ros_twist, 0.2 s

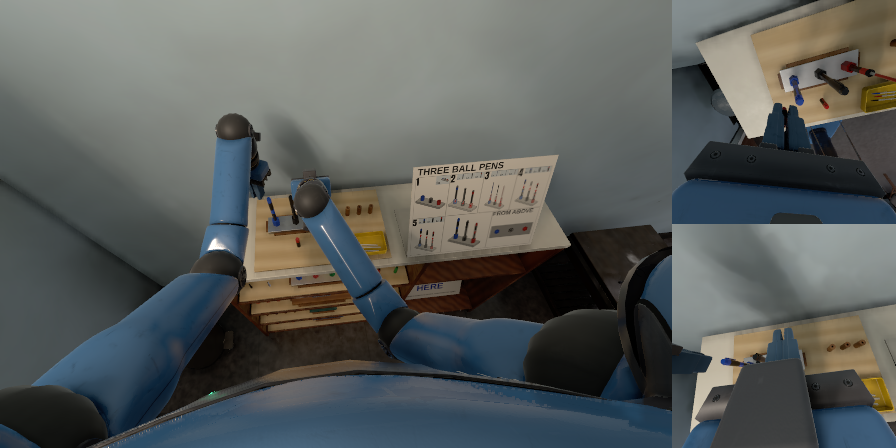R 634 -5 230, 78 -1 -62, -1 -100 0, 3. L 634 150 199, 1 1 -100, -44 -90 -1, 8. Base. Camera 98 -9 859, 52 -7 -85, -13 -99 0

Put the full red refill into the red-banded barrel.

right_twist: {linear: {x: -0.001, y: 0.000, z: -0.024}, angular: {x: 0.00, y: 0.00, z: 0.00}}
right_gripper: {position: 0.000}
left_twist: {linear: {x: 0.000, y: 0.000, z: 0.000}, angular: {x: 0.00, y: 0.00, z: 0.00}}
left_gripper: {position: 0.000}
cmd_vel: {linear: {x: 0.000, y: 0.000}, angular: {z: 0.00}}
